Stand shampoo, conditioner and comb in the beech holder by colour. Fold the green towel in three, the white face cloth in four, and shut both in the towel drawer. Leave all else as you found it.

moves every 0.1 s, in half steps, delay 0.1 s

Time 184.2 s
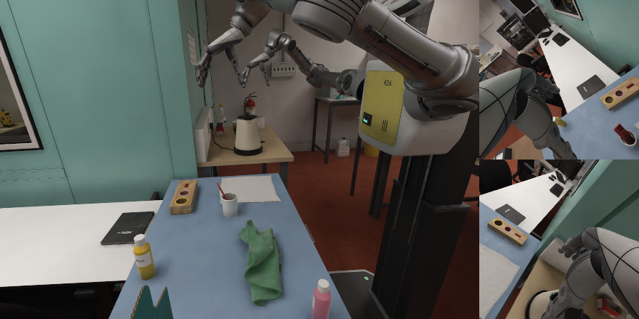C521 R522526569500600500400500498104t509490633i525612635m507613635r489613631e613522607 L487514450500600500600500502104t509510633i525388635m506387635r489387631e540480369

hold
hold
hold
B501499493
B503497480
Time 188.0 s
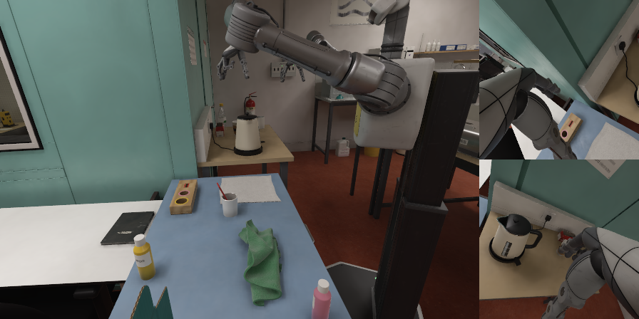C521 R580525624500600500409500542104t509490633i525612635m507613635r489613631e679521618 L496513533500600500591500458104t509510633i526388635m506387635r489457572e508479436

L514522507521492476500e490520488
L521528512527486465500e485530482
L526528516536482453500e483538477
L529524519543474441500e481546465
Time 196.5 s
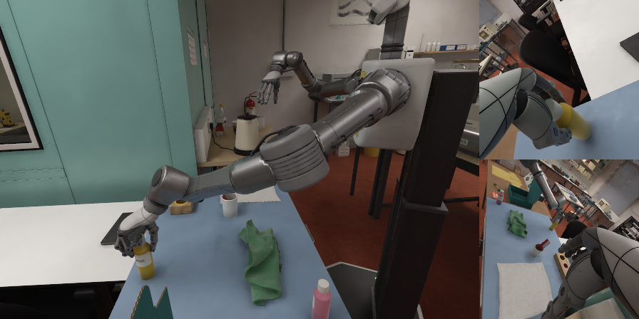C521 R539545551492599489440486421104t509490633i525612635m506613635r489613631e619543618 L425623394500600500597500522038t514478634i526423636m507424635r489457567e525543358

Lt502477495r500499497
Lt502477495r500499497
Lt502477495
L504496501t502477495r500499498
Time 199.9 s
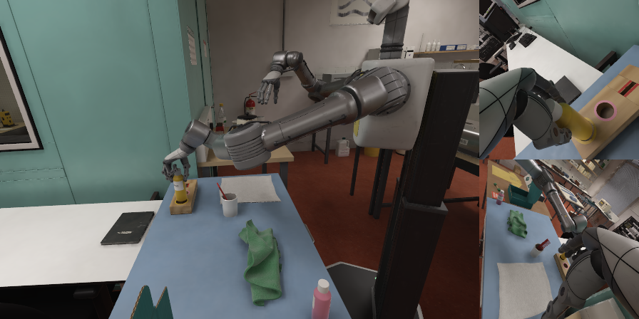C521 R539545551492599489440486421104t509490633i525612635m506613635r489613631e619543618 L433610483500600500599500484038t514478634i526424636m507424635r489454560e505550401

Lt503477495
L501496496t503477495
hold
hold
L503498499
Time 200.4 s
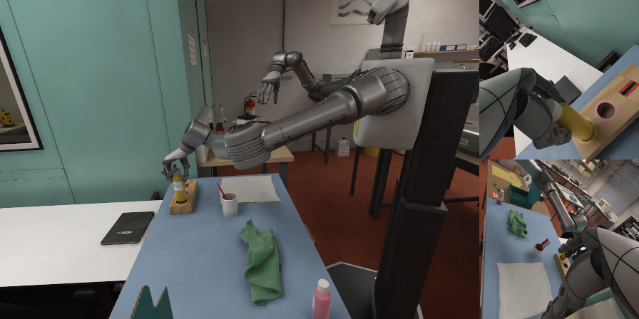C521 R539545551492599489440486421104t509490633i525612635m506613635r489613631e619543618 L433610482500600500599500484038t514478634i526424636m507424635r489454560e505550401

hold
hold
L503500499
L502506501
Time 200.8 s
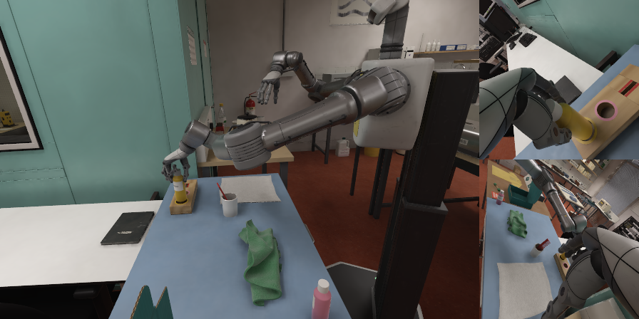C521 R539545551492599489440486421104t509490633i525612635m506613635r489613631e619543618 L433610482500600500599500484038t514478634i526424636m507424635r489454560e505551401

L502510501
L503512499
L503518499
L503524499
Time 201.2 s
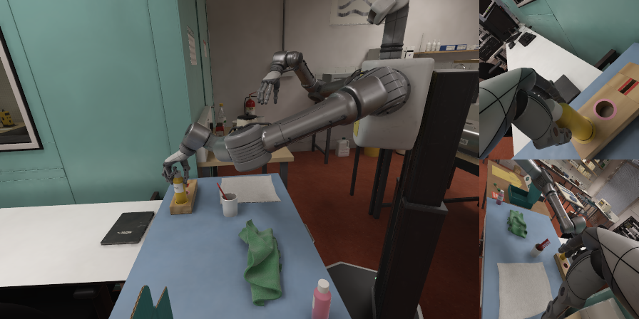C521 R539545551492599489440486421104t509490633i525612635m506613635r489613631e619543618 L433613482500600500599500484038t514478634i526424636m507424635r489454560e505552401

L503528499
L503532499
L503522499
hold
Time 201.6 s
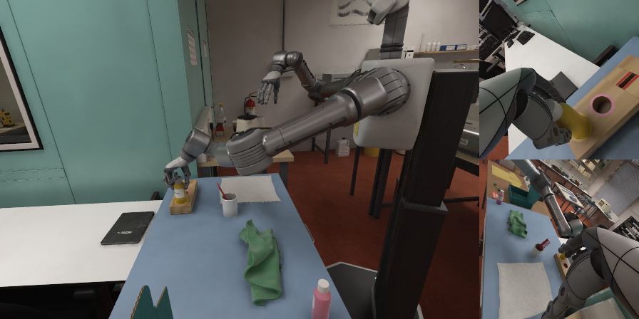C521 R539545551492599489440486421104t509490633i525612635m506613635r489613631e619543618 L433619482500600500599500484038t514478634i526424636m507424635r489454560e506556403

L503498499
hold
Lt503478495
Lt502490498i499506499m500505499
Lt500501500i500499500m500500501
L503498499m500499500
Li500499500
Lt500500499i500499500m500499499
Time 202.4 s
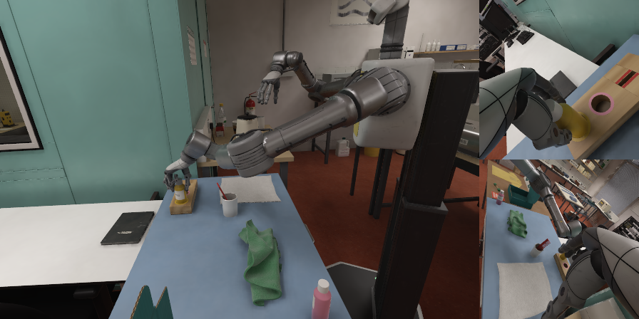C521 R539545551492599489440486421104t509490633i525612635m506613635r489613631e619543618 L433621482500600500599500484042t514480634i527422636m507422636r489454560e507557403

Lt500501500i500499500m500498500
Lt499505500i500494500m500494500r500501501
Lt499507500i499491500m500491500r500502505
Lm500492500r500503507
Lt500502500r500502507
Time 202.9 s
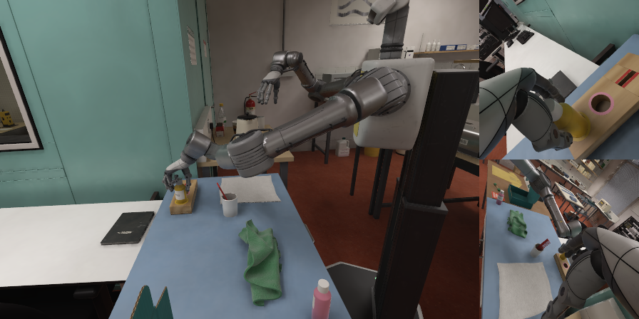C521 R539545551492599489440486421104t509490633i525612635m506613635r489613631e619543618 L433621482500600500599500484052t513484634i526416636m507417636r489455562e507557403

Lr500501506
hold
hold
hold
Le503514510
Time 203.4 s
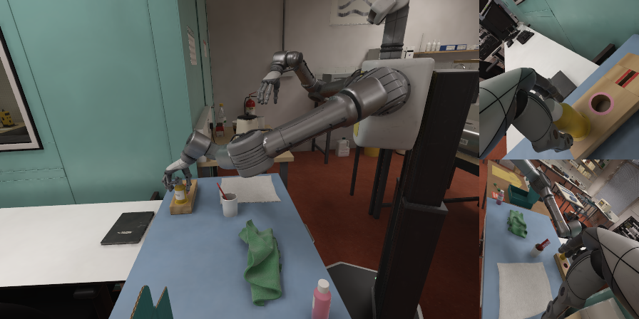C521 R539545551492599489440486421104t509490633i525612635m506613635r489613631e619543618 L433621482500600500599500484058t513486634i526412636m507412635r489457571e507557403

L502498501r500500501e514540514
Le522560521
Le527566525
Le528564529
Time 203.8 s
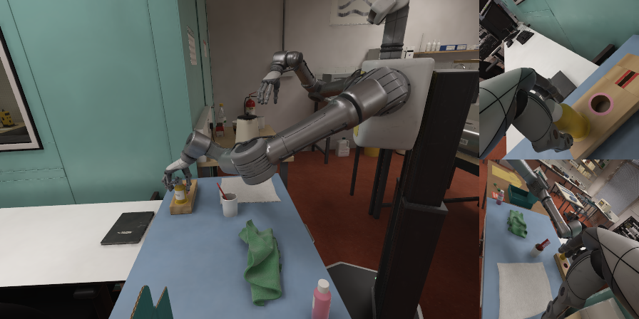C521 R539545551492599489440486421104t509490633i525612635m506613635r489613631e619543618 L433621483500600501599500484058t513486634i526412636m507412635r489457571e510564404

Le529560536
Le532558541
Le532554548
L503474499t500501500i500499500m500499500e517530536
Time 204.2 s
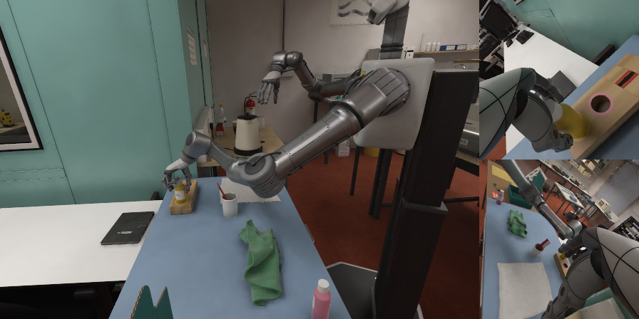C521 R539545551492599489440486421104t509490633i525612635m506613635r489613631e619543618 L433621483500600501599500484058t513486634i526412636m507412635r489457572e516577410

L503432499
L506408496
L513410488
L528436470498502499500
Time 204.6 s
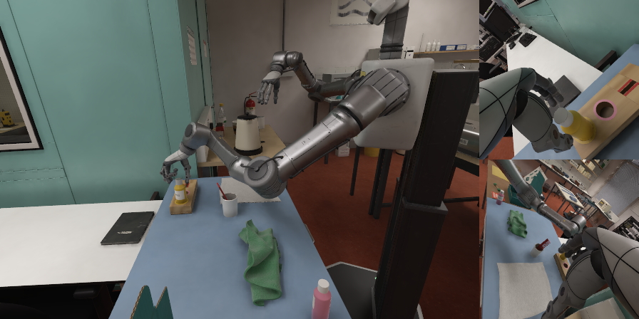C521 R539545551492599489440486421104t509490633i525612635m506613635r489613631e619543618 L433609482500600501599500484059t512487634i526412636m507411635r489457572e517579413

L548468445498504499500
L565492426500506500500
L572502418
L572504418499504497500e543514411
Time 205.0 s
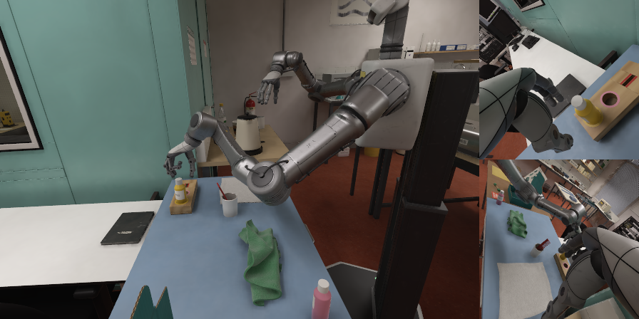C521 R539545551492599489440486421104t509490633i525612635m506613635r489613631e619543618 L441600474499600500598501482060t512487634i526411636m507411635r489457572e520581401

L572504418499506497500
L572504418499506497500
L572504418499506497500
L574506418499506497500
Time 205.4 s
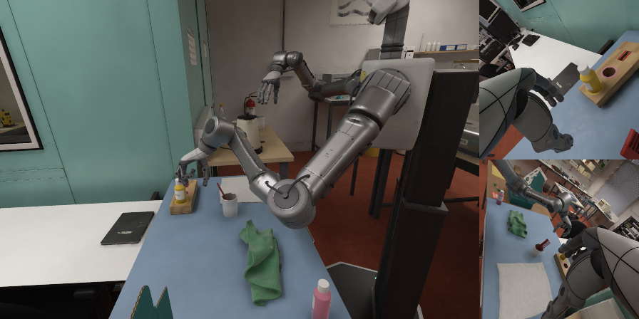C521 R539545551492599489440486421104t509490633i525612635m506613635r489613631e619543618 L456601455499600500598501479060t512487634i526411636m507411635r489457572e532584380

L574506418501506498500
L572504418501506498500
L574504418499504497500
L574506418499504497500
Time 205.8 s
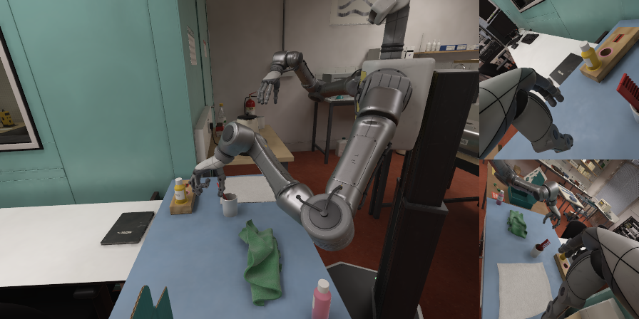C521 R539545551492599489440486421104t509490633i525612635m506613635r489613631e619543618 L473602435499600500597501474060t512487634i526411636m507411635r489457572e548584361

L574506418499506497500
L574504418499506497500e593460425
L573504420499506497500e597448425
L573506420501506498500
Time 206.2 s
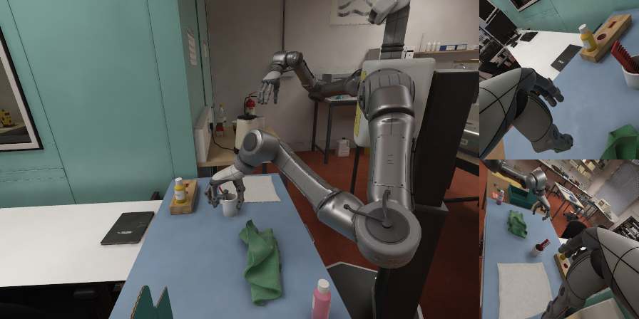C521 R539545551492599489440486421104t509490633i525612635m506613635r489613631e619543618 L489603416499600500595501470060t512487634i526411636m507411635r489457572e569578344

L573506420
L573504420498504499500
L573504420498506499500
L573504420e613430471
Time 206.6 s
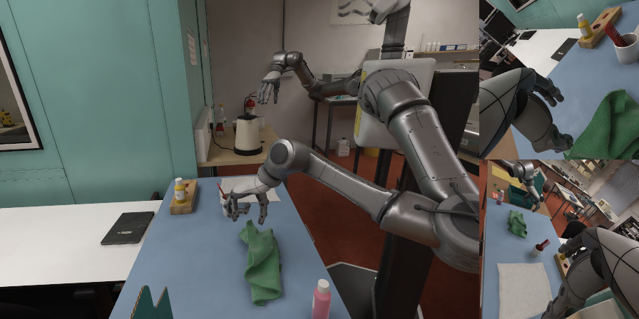C521 R539545551492599489440486421104t509490633i525612635m506613635r489613631e619543618 L504605398499600500594501467060t512487634i526411636m507411635r489457572e595569332

L572504420499504497500e604410472
L572506420499506497500e605424487
L572506420500506500500e609446505
L572504420500504500500e609474522
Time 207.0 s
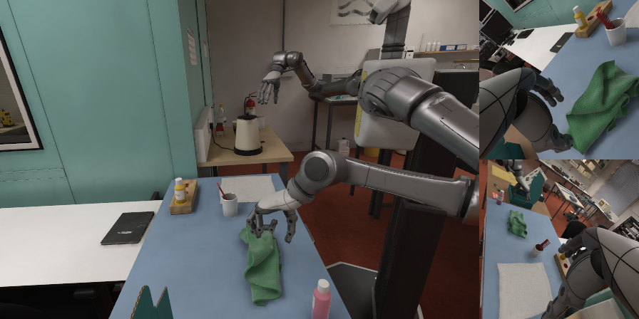C521 R539545551492599489440486421104t509490633i525612635m506613635r489613631e619543618 L520606380500600500593500463060t512487634i526411636m507411635r489457572e620553327

L572504418498504499500e603500537
L572504418498504499500e594514547
L572504420500504500500e582522551
L553504442501504498500e552524538
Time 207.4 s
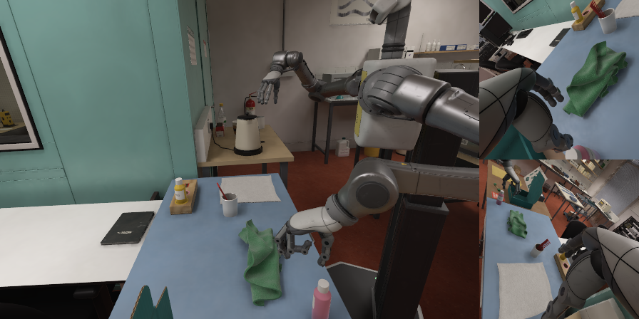C521 R539545551492599489440486421104t509490633i525612635m506613635r489613631e619543618 L535607362499600500591501459060t512487634i526411636m507411635r489457572e644550335

L523502477
hold
hold
hold
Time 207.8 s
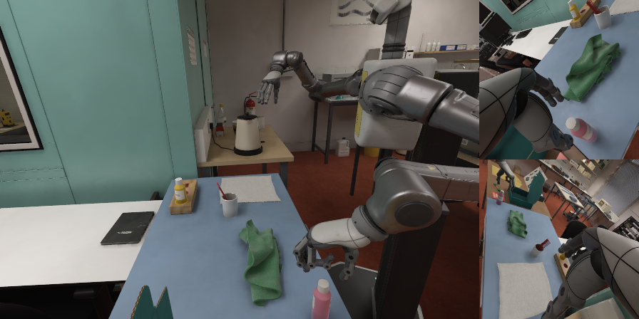C521 R539545551492599489440486421104t509490633i525612635m506613635r489613631e619543618 L542607354499600500591501458060t512487634i526411636m507411635r489457572e651553340

L504498501
hold
L506500502
hold
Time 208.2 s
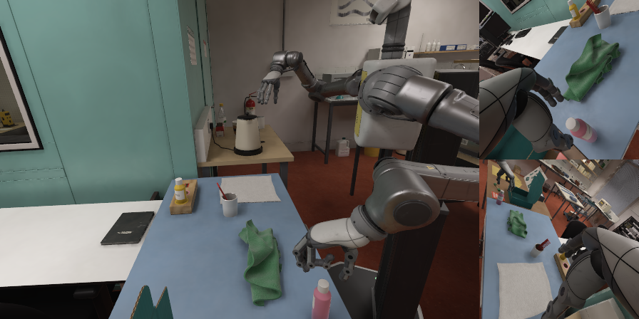C521 R539545551492599489440486421104t509490633i525612635m506613635r489613631e619543618 L542607354500600500591500458060t512487634i526411636m507411635r489457572e651553340

hold
L500502500t500499500m500501500
L499524497e496546518
L499548496t500493500i500503500m500503500r500500499e495588538
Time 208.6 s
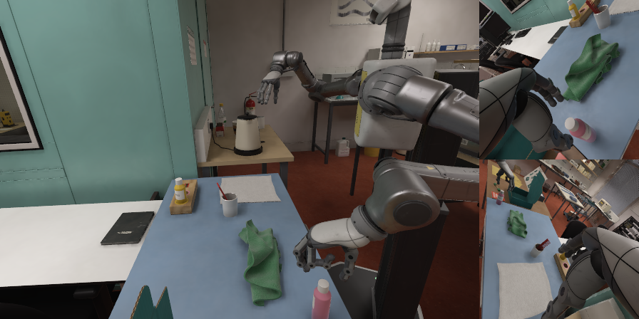C521 R539545551492599489440486421104t509490633i525612635m506613635r489613631e619543618 L542608354500600500591500458059t512487634i526411636m507411635r489457572e651553340

L499556496t500499500i500501500m500502500r500499500e492600550
L499554497t500497500i500501500m500502500e489592554
L500554500t500501500i500501500e491566542
L501550503e495538526
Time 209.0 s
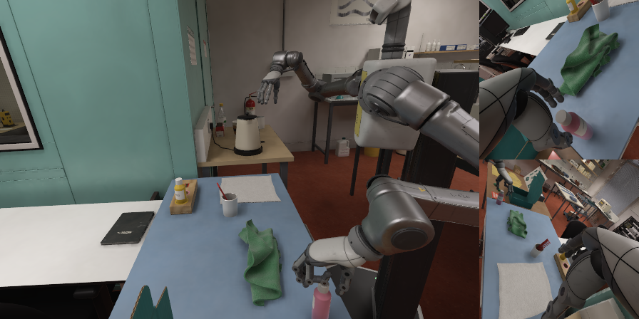C521 R539545551492599489440486421104t509490633i525612635m506613635r489613631e619543618 L542619354500600500591500458054t513484634i526413636m507414636r489456571e650573350

L502530501
Lr500501500
L503498499
hold
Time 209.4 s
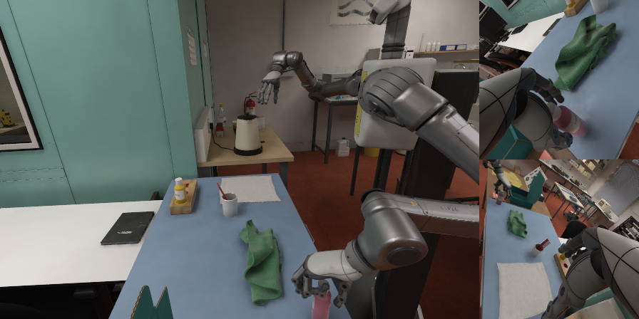C521 R539545551492599489440486421104t509490633i525612635m506613635r489613631e619543618 L542627354500600500591500458054t513484634i526414636m507414636r489457572e649578353

hold
hold
L501498498
L499498497
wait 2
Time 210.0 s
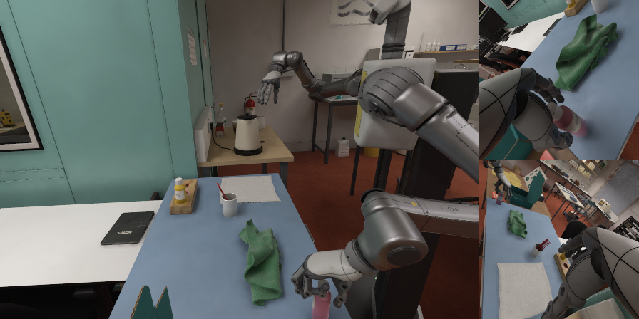C521 R539545551492599489440486421104t509490633i525612635m506613635r489613631e619543618 L541626353500600500591500458054t513484634i526414636m507414636r489457572e649578353

hold
Lt501497500i500504500m500504500
Lt501495500i500505500m500505500
Li500505500m500505500
Lt501496500i500506500m500505500
Lt501496500i500506500m500505500
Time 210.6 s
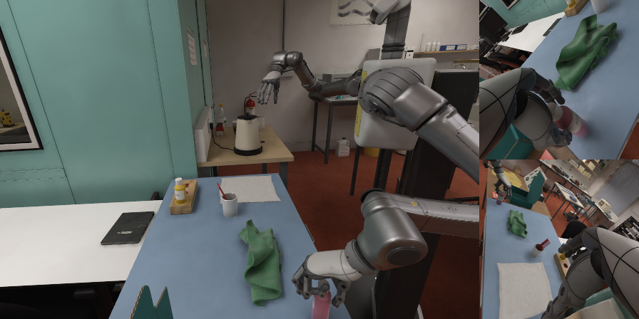C521 R539545551492599489440486421104t509490633i525612635m506613635r489613631e619543618 L541626354500600500591500458045t514480634i526418636m507419635r489457572e649578353

Li500506500m500505500
Lt501496500i500506500m500505500
Lt501496500i500506500m500505500
Lt500501500i500506500m500505500
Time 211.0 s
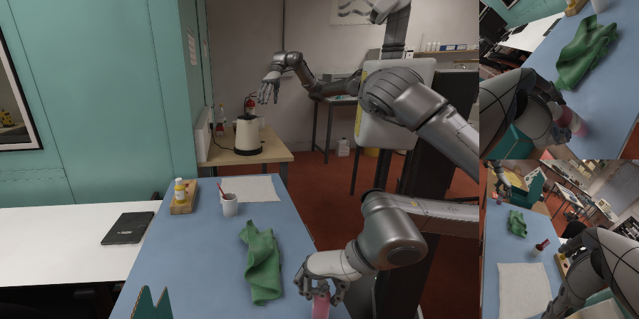C521 R539545551492599489440486421104t509490633i525612635m506613635r489613631e619543618 L541626353500600500591500458036t514477634i526425636m507424636r489457572e649578353

Li500501499m500506500
Lm500506500
Lm500503500
Lt501490498i499506499m500503498r500500499
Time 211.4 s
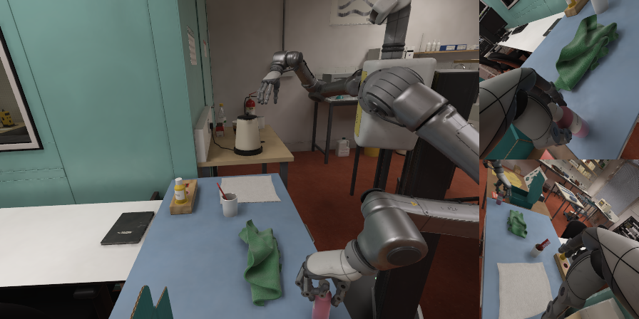C521 R539545551492599489440486421104t509490633i525612635m506613635r489613631e619543618 L541626354500600500591500458033t514479634i526428635m507431636r489457572e649578353

Lt502483497i499510499m499505497r500500497
Lt501488498i499507499m499504498
Lt501487498i499507499m499505498r500500497
Lt501485498i499508498m500506498r500500497
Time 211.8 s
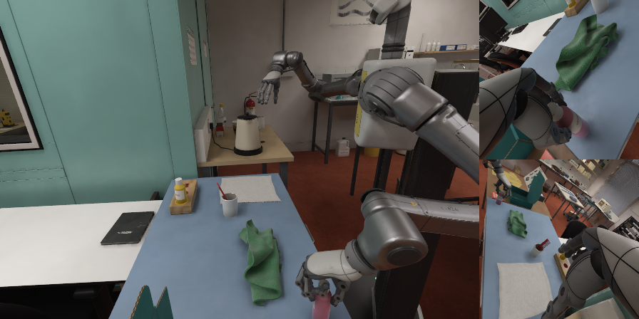C521 R539545551492599489440486421104t509490633i525612635m506613635r489613631e619543618 L541626354500600500591500458030t514477634i526430636m507431635r489457569e649578353

Lt501484497i499509498r500500497
Lt501483496i499509497m500506497r500500497
L502478501t501483496i499510497m500507497r500499497
L504440501t501483496r500499497
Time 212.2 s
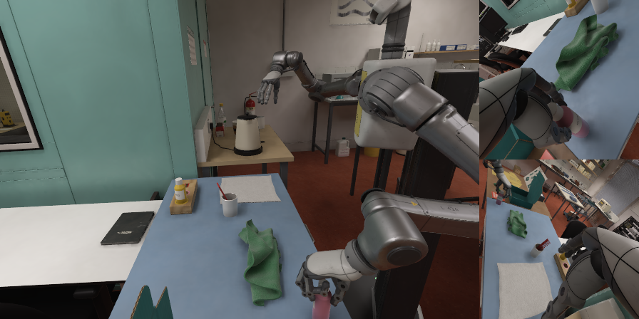C521 R539545551492599489440486421104t509490633i525612635m506613635r489613631e619543618 L541626354500600500591500458030t514477634i526430636m507432635r489457566e649578353

L497420503t501482496i498510497r500499497
L482422508t501481496i498511497
L458434517500498500500t501479495i498512497m499508497r500499498
L434450523t501478494i498512496m499509496e426508463
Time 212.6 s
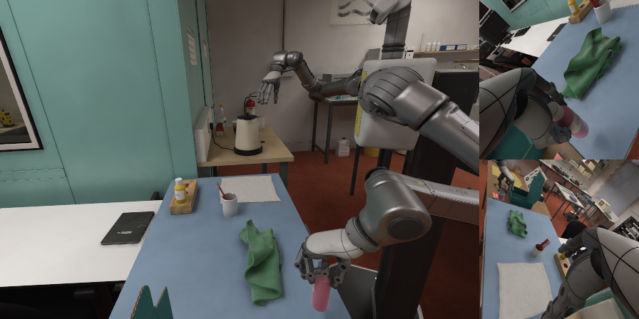C521 R539545551492599489440486421104t509490633i525612635m506613635r489613631e619543618 L539612355500600500591500458030t514476634i526430636m507432635r489456562e647571347

L418462528500496500500t501478494r500498499
L411466529t501478495
L412466532500496500500t501478495i498513496m500508497
L414466533499496502500t501479495
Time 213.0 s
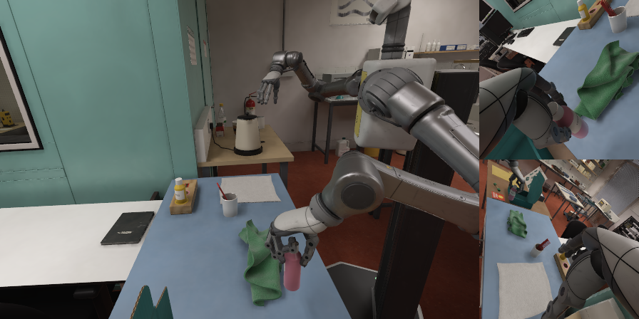C521 R538545551492599489440486421104t509490633i525612635m506613635r489613631e619543618 L522603361500600500592499460029t514476634i526430635m506432635r489454560e628573339

L416468538499496502500t501478494
L420470544499496502500t501478495
L426474552t501478495e400508500
L433478561501498503500t501478495
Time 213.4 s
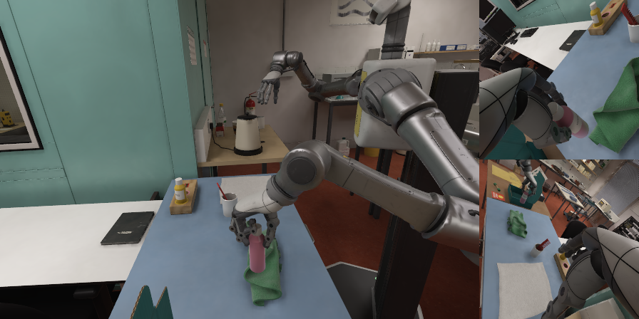C521 R539545551492599489440486421104t509490633i525612635m506613635r489613631e619543618 L505597368501600500593499463029t514476634i526430635m507432635r489454560e605573334

L439480569501496503500t501478495
L445482576t501478494
L449486583499498502500t501478494
L450488586t501478494
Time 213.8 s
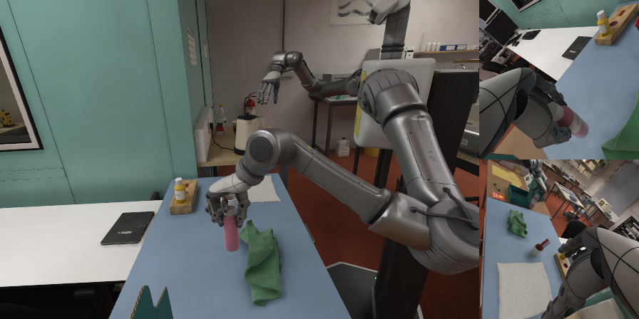C521 R538545551492599489440487421104t509490633i525612635m506613635r489613631e619543618 L488593384500600500594499465029t514476634i526430635m507432635r489454560e584574336

L452488587501498503500t501479495
L454488587t501479495
L453488589502498501500t501479495
L451488589t500479495
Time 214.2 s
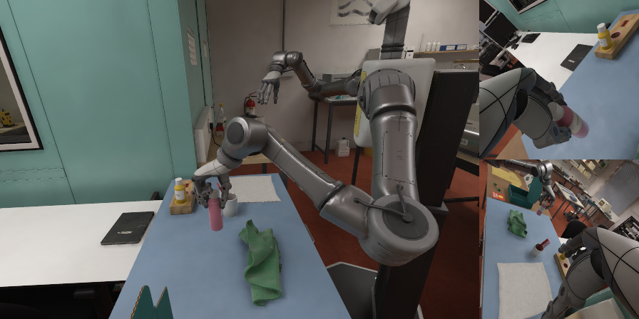C521 R538545551492599489440487421104t509490633i525612635m506613635r489613631e619543618 L477591403500600499594500466029t514476634i526430635m507432635r489454560e564574343

L451488589t500479495e414510562
L454488587501498503500t500478495e417512570
L453488589t500478494
L453488589t500478494
